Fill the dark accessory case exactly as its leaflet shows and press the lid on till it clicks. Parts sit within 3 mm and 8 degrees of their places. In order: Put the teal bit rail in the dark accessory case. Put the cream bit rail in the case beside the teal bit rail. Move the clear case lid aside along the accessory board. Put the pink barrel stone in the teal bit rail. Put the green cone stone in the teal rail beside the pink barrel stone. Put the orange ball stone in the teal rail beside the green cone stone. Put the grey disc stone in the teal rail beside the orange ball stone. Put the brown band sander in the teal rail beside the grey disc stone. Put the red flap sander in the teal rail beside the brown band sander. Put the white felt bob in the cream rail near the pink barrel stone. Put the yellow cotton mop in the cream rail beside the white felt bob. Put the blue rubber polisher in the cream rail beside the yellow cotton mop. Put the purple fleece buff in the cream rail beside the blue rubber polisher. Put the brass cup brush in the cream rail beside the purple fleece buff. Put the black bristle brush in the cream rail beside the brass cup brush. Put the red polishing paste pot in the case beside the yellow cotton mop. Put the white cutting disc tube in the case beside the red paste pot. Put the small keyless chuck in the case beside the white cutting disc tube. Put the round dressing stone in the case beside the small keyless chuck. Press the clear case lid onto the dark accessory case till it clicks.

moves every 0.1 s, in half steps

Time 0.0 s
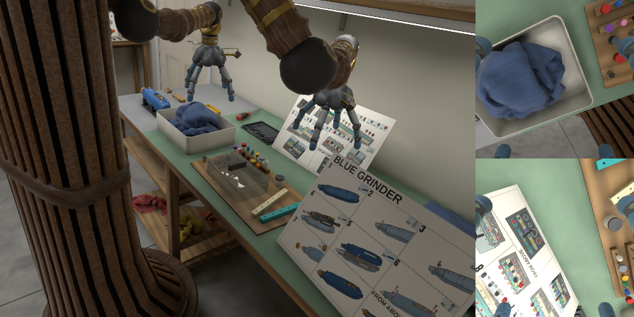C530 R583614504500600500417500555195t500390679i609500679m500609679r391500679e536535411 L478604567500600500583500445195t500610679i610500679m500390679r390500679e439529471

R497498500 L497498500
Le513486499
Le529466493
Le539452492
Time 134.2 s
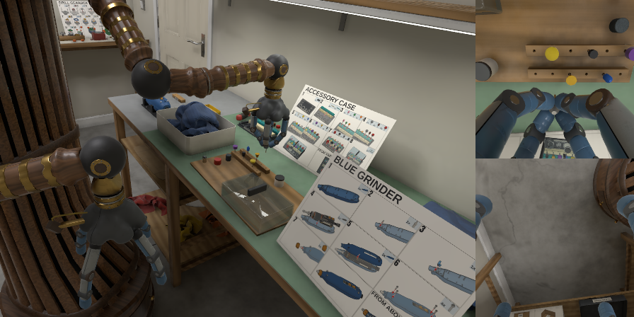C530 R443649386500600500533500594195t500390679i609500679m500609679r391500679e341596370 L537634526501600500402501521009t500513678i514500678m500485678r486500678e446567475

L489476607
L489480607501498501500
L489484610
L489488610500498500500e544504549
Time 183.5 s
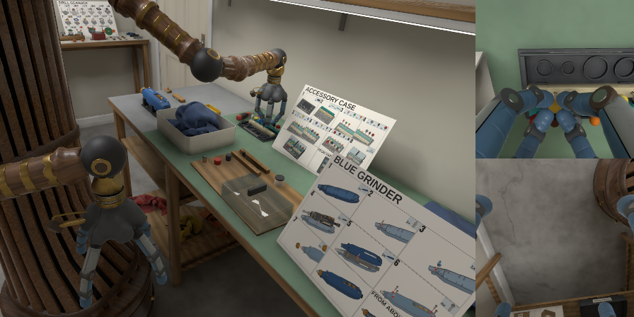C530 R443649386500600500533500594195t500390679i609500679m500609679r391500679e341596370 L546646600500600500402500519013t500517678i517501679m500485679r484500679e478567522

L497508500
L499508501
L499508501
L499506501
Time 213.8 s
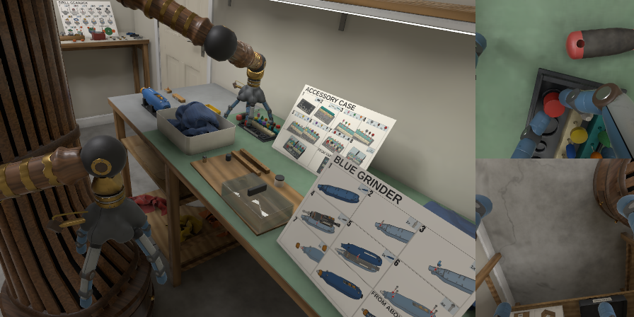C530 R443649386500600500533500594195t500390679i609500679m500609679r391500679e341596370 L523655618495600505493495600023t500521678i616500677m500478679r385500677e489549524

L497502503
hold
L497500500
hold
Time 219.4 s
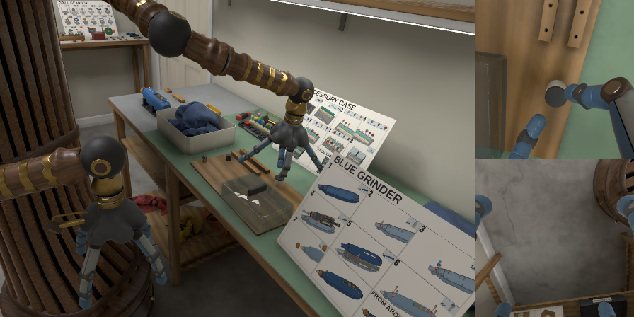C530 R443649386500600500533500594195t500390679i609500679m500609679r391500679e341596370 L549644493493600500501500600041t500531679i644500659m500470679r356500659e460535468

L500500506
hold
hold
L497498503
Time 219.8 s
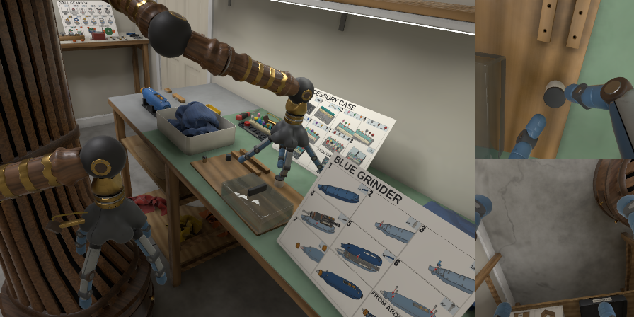C530 R443649386500600500533500594195t500390679i609500679m500609679r391500679e341596370 L549644494493600500501500600041t500531679i644500659m500470679r356500659e460536468

hold
L499508501499500501500
L499518501
L497526503
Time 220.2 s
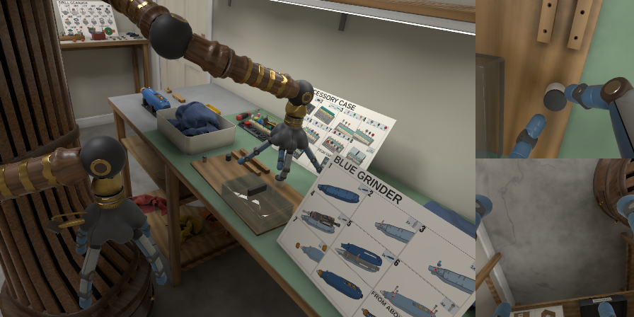C530 R443649386500600500533500594195t500390679i609500679m500609679r391500679e341596370 L549647494492600500501500600041t500531679i644500659m500470679r356500659e460537469

L497526503
L497520503
L499514501
L499508501
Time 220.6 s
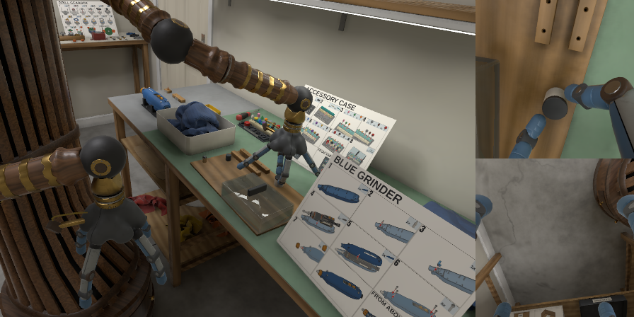C530 R443649386500600500533500594195t500390679i609500679m500609679r391500679e341596370 L548651494492600500501500600041t500531679i644500659m500470679r356500659e460540470

hold
hold
Lt500496500i502500498m500505500r498500498
Lt500495500m500506500
Lt500495500m500506500
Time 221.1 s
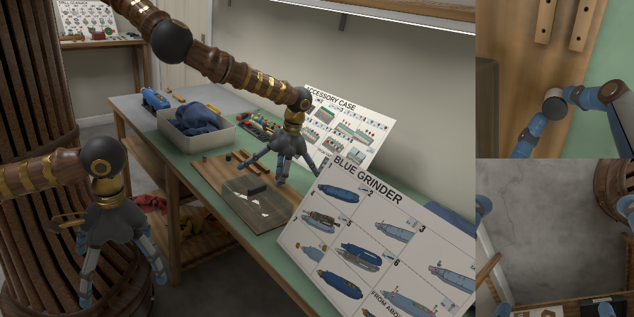C530 R443649386500600500533500594195t500390679i609500679m500609679r391500679e341596370 L548652494493600500501500600033t500527679i643500660m500474679r357500660e460540470

Lt500495500m500506499
Lt500495500m500506499
Lt500498498i502500498m500505497r498500498
Lt500495497i499500501m500509495r501500501
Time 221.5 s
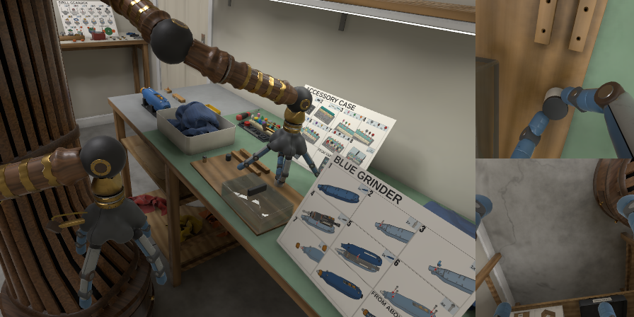C530 R443649386500600500533500594195t500390679i609500679m500609679r391500679e341596370 L548652494493600500501500600030t500525679i643500661m500476679r357500660e460540470

Lt500495496i494500505m500510494r506500505
Lt500493497i491500507m500509496r509500507
Li491500507r509500507
Li493500505r508500505
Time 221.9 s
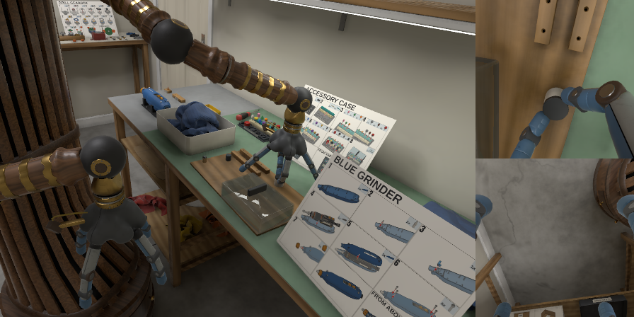C530 R443649386500600500533500594195t500390679i609500679m500609679r391500679e341596370 L548652494493600500501500600029t500525679i634500668m500476679r366500668e460540470

Li494500504r506500504
Lr505500503
L498494504i496500502r507500504
L497484511i496500502
L492474521i495500503r506500503
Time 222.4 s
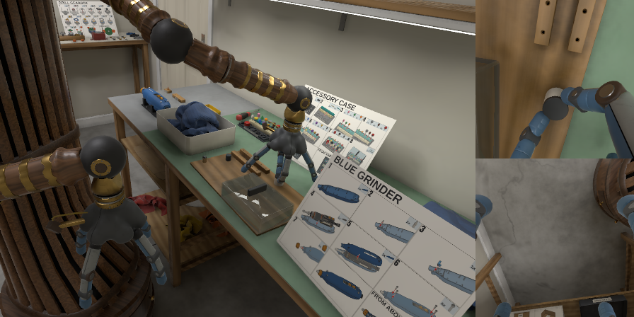C530 R443649386500600500533500594195t500390679i609500679m500609679r391500679e341596370 L548651495493600500501500600029t500525679i627500672m500476679r375500673e460540470

L484468536i494500503r505500502e500480492
L479462554r505500502e500476492
L475454568r505500502e503476494
L470450581500498500500i496500502r504500502e500478494
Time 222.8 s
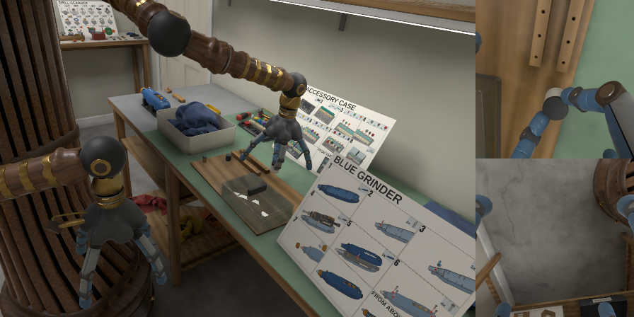C530 R443649386500600500533500594195t500390679i609500679m500609679r391500679e341596370 L544642505493600500501501600029t500525679i621500675m500476679r381500676e459534467

L469448585e507478499
L469448588501498499500e508478500
L470448589e514480506
L471450591500498500500e519482512
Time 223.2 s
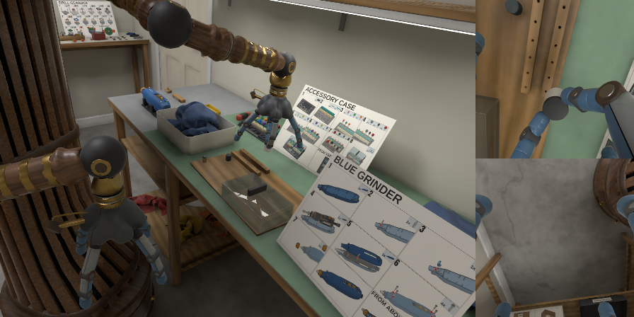C530 R443649386500600500533500594195t500390679i609500679m500609679r391500679e341596370 L538631524495600499500501600029t500525679i618500677m500476679r384500677e461529466

L471452593500498500500e523484517
L471454593501498499500e526486520
L474456594501498499500e530484524
L477458596501498499500
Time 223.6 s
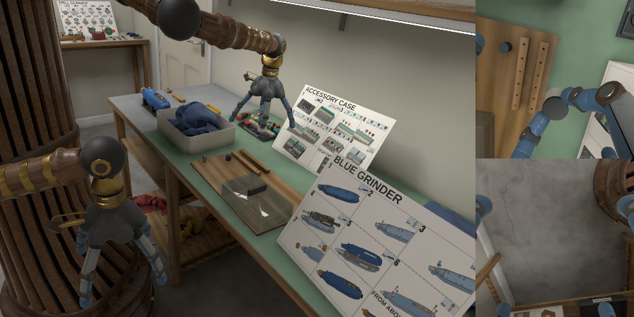C530 R443649386500600500533500594195t500390679i609500679m500609679r391500679e341596370 L532621544497600499499501600029t500525679i618500677m500476679r384500677e466525470

L478462598501496499500
L481468601e543496548
L486472604500498500500e548494556
L492478604500498497500e548496559
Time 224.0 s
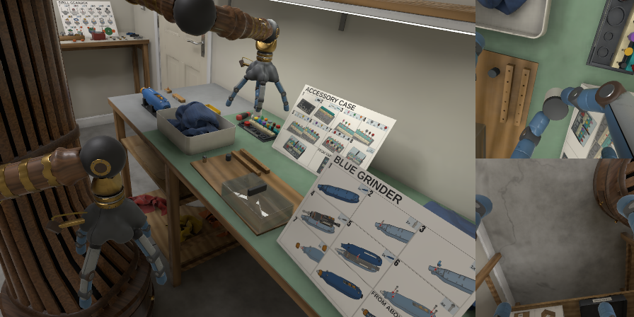C530 R443649386500600500533500594195t500390679i609500679m500609679r391500679e341596370 L528613566498600500497500600029t500525679i618500677m500476679r384500677e475523480

L496488606500496497500e549506569
L500498605e546510572
L505512604501498499500e544514579
L506526599502498496500e538524581
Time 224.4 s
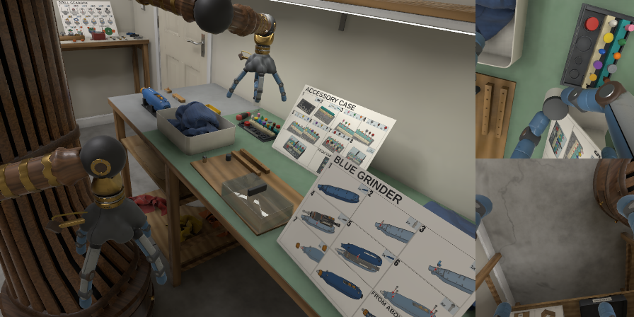C530 R443649386500600500533500594195t500390679i609500679m500609679r391500679e341596370 L529613588499600500495500600029t500525679i618500677m500476679r384500677e486524496

L504538591e530528575
L500554578500498497500
L496570558
L492580539503498497500e502548538
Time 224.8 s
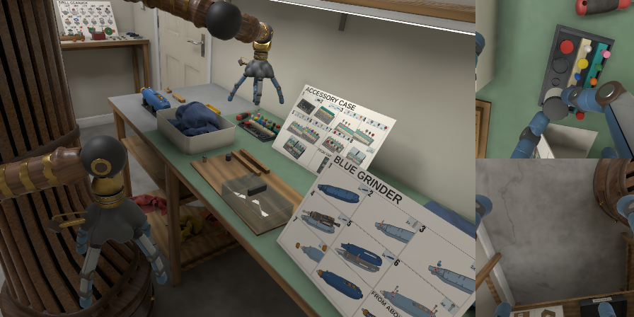C530 R443649386500600500533500594195t500390679i609500679m500609679r391500679e341596370 L529625606500600499494501600029t500525679i618500677m500476679r384500677e491532512

L490580522503498497500e496544525
L492576510e493542519
L496566504
L496554501
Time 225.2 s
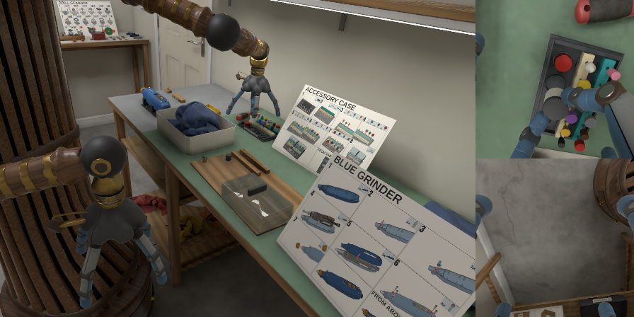C530 R443649386500600500533500594195t500390679i609500679m500609679r391500679e341596370 L528642609501600500493500600029t500525679i618500677m500476679r384500677e490541517

L497542500500500497500
L497530500
hold
hold
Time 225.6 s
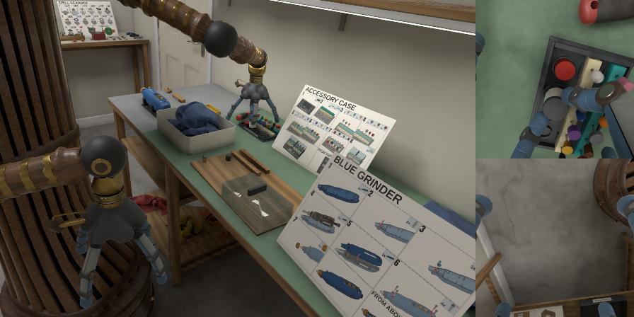C530 R443649386500600500533500594195t500390679i609500679m500609679r391500679e341596370 L528649609502600500493500600029t500525679i618500677m500476679r384500677e489545518

L499498499
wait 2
L499498501
L497498500
hold
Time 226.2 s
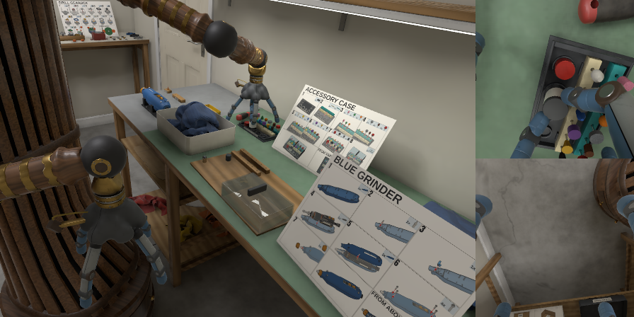C530 R443649386500600500533500594195t500390679i609500679m500609679r391500679e341596370 L528649609502600500493500600029t500525679i618500677m500476679r384500677e489545518

L499498499
hold
hold
hold
L500502500
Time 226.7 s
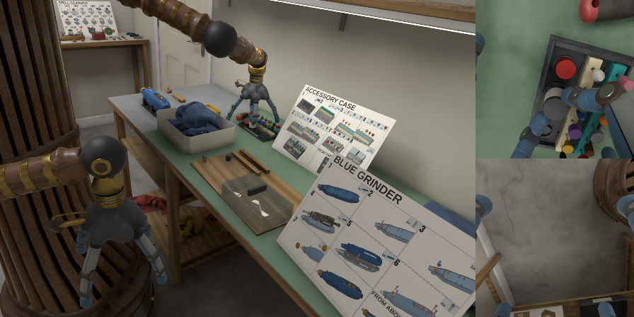C530 R443649386500600500533500594195t500390679i609500679m500609679r391500679e341596370 L528649609502600500493500600029t500525679i618500677m500476679r384500677e489545518

L503506500
L503508500e502502509
L500508500e503498506
L497506500
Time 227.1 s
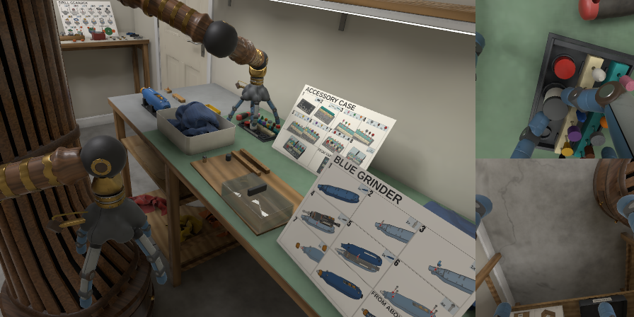C530 R443649386500600500533500594195t500390679i609500679m500609679r391500679e341596370 L529651609502600500493500600029t500525679i618500677m500476679r384500677e489545519

L496502498
L494502500
L494502503i499500500m500508497
L496502504
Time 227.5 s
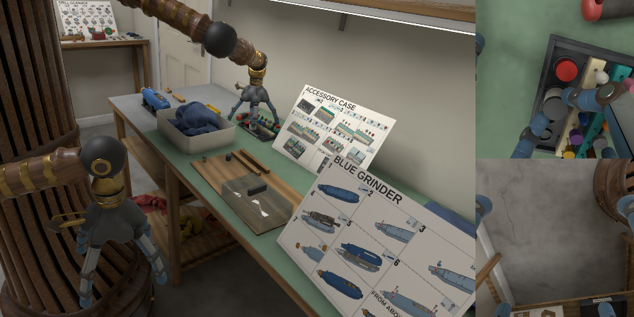C530 R443649386500600500533500594195t500390679i609500679m500609679r391500679e341596370 L528652609502600500493500600029t500525679i617500677m500476679r384500677e489546519

L496500501
L496500498t500494497i499500500m500509496
L499500499
L500500500
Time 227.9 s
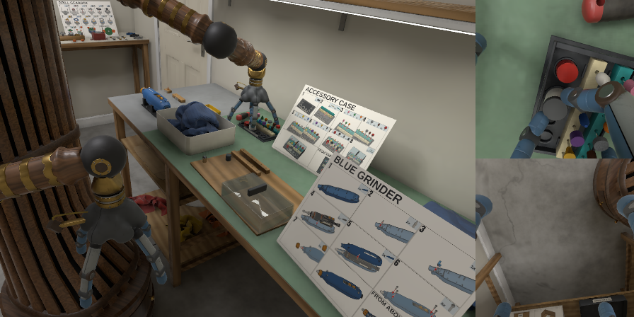C530 R443649386500600500533500594195t500390679i609500679m500609679r391500679e341596370 L528652608502600500493500600029t500524678i616500677m500476679r384500677e489546519

hold
L499500501
hold
hold
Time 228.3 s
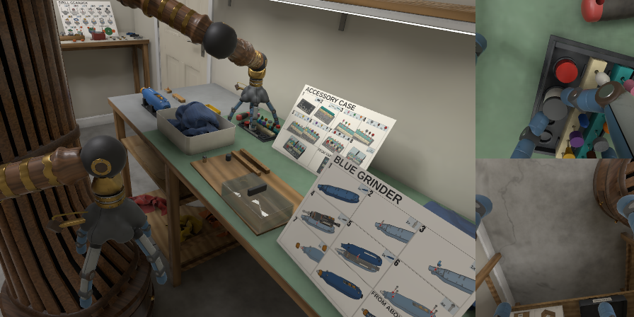C530 R443649386500600500533500594195t500390679i609500679m500609679r391500679e341596370 L528652609502600500493500600029t500524678i616500677m500476679r384500677e489546519

Lt500496498m500506497
Lt500499500m500501500
Lt500501500m500499500
Lt500502500m500499500
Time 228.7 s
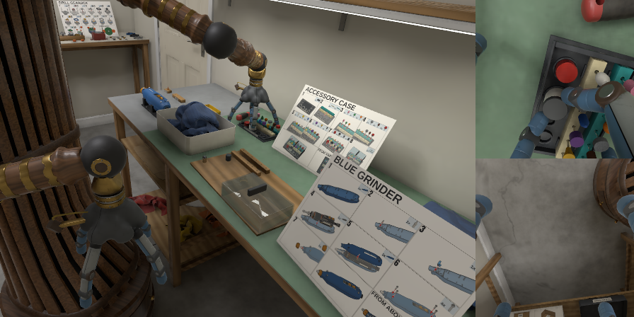C530 R443649386500600500533500594195t500390679i609500679m500609679r391500679e341596370 L528652609502600500493500600031t500525679i616500677m500475680r384500677e489546519

Lt500502499m500498499
Lt500503500m500497500
Lm500497500
Lt500501500i514500493r485500492
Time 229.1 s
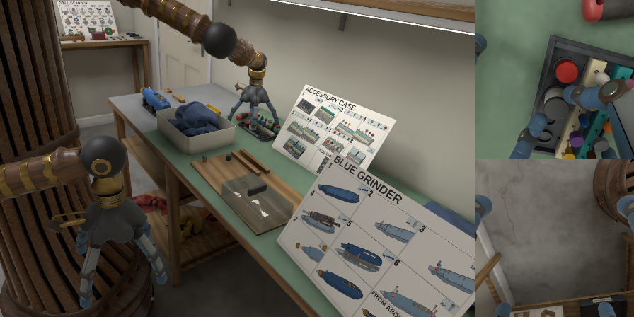C530 R443649386500600500533500594195t500390679i609500679m500609679r391500679e341596370 L528652609502600500493500600036t500528679i616500677m500472680r384500677e489546519

L499492501i521500489m500499499r483500491
L499474501i520500488r480500487
L501452501t500496500i518500486m500506499r481500486
L508434506m500505500e514464501
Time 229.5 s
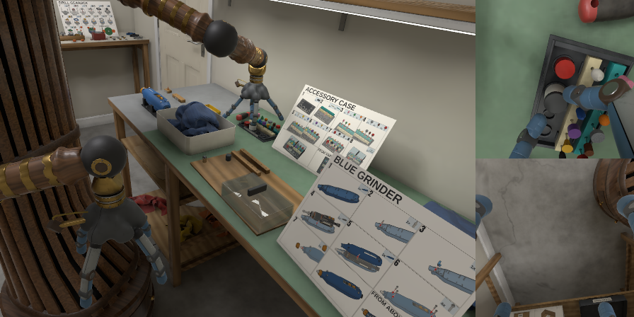C530 R443649386500600500533500594195t500390679i609500679m500609679r391500679e341596370 L529647609502600500493500600036t500527678i636500666m500472679r362500664e489544518

L514420506t500496500m500505500e517454501
L516408499499502501500t500499500m500501500e514452495
L511404488500504503500t500497498i505500496m500506497r501500501e508456482
L501414472500504503500t500498500i506500494m500502500r500500499e499458463
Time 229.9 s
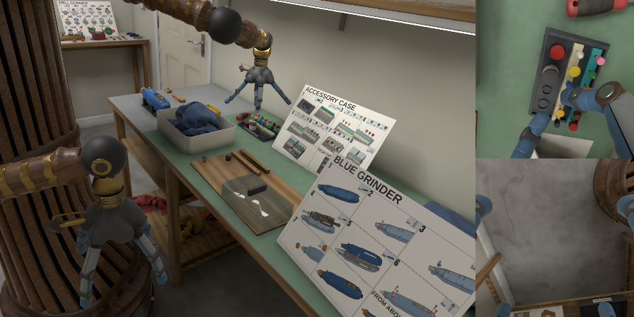C530 R443649386500600500533500594195t500390679i609500679m500609679r391500679e341596370 L532628608501600500494500600026t500523678i640500663m500477678r354500658e492533515

L490430453500504503500t500498500i505500496m500504499r501500500e491462449
L478444431500506503500t500497498i499500500m500506497r504500503e478470428
L468458416500508503500t500501501i504500496m500499501r496500497e468478416
L458474409500508503500t500499500i503500497m500501500r495500496e459486413
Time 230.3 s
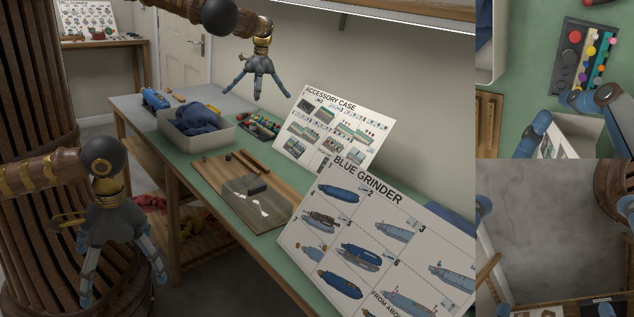C530 R443649386500600500533500594195t500390679i609500679m500609679r391500679e341596370 L528615594500600500499500600019t500520677i639500663m500482676r361500664e487526500

L455486406500506503500t500497499i501500499m500504498r498500498e453492415
L453494405498506504500t500500501i506500495m500498501r495500496e446496414
L451500407500508506500m500496502e442498418
L451506407500508506500i508500493e438500422
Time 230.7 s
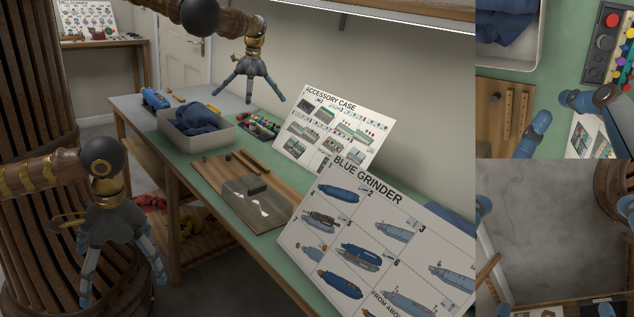C530 R443649386500600500533500594195t500390679i609500679m500609679r391500679e341596370 L519613576499600501503499600019t500520678i641500662m500482677r357500660e475524480

L450510408498508504500i503500497e434502427
L448516410498508504500e430500428
L447518411498508504500e427502434
L446522414498508504500e424502437
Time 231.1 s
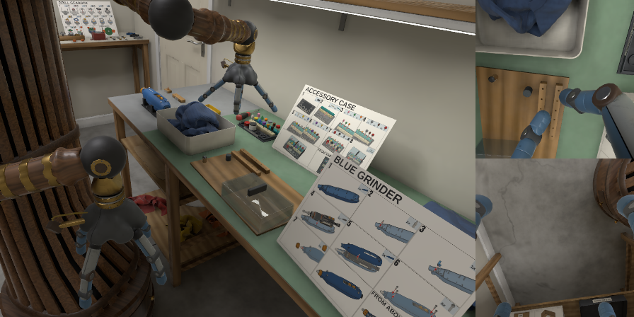C530 R443649386500600500533500594195t500390679i609500679m500609679r391500679e341596370 L506616553496600501510500599024t500522679i645500658m500478679r354500658e459525464

L445528418500508503500e421502442
L443534419500506503500e421502448
L442542426498506504500e420510453
L441552435498506504500e427516464
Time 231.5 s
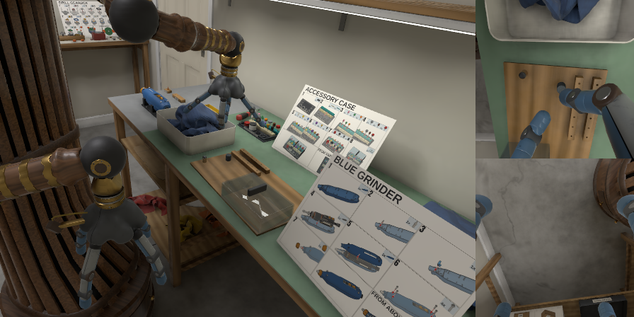C530 R443649386500600500533500594195t500390679i609500679m500609679r391500679e341596370 L494624535494600501515499599024t500522679i646500658m500478679r354500658e440526452

L443560446499506501500e436518474
L447564465499504501500
L456564481
L468560491
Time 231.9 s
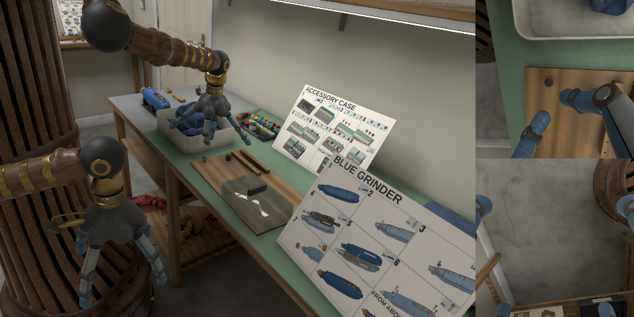C530 R443649386500600500533500594195t500390679i609500679m500609679r391500679e341596370 L483638525493600501518500598024t500522679i646500658m500478679r354500658e428532447

L477552499e473552506
L487540504e470560508
L493528504
L497512503
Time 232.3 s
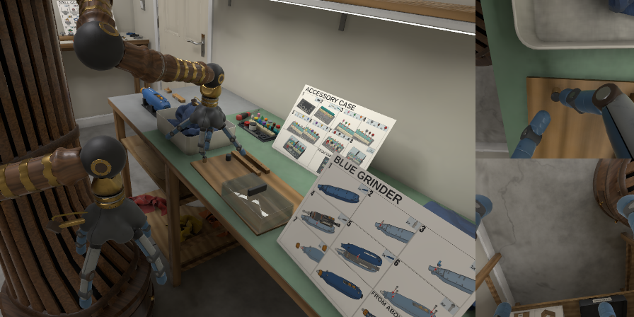C530 R443649386500600500533500594195t500390679i609500679m500609679r391500679e341596370 L479647525493600501518500598024t500522679i646500658m500478679r354500658e422542449

hold
hold
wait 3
L498500504
hold
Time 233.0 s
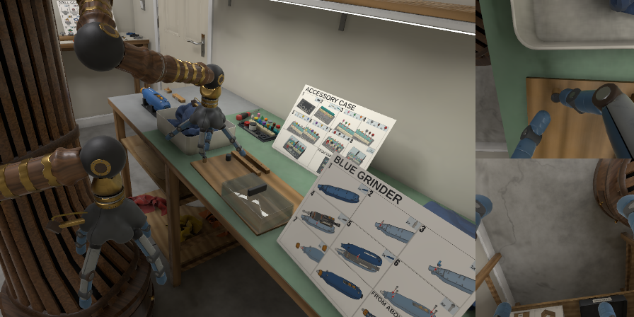C530 R443649386500600500533500594195t500390679i609500679m500609679r391500679e341596370 L479647525493600501518500598024t500522679i646500658m500478679r354500658e422542449

hold
L500512503e494518505
L500522503e487534509
L499526501e484536509
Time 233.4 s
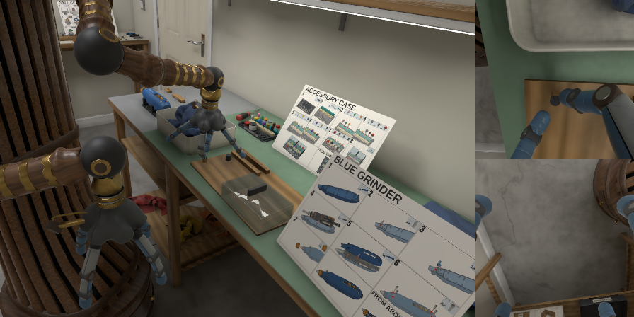C530 R443649386500600500533500594195t500390679i609500679m500609679r391500679e341596370 L479650525493600501518500598024t500522679i646500658m500478679r354500658e421546450

L499526501e485536511
L499522501e491524508
L498514504e497514506
L500508503e500506503
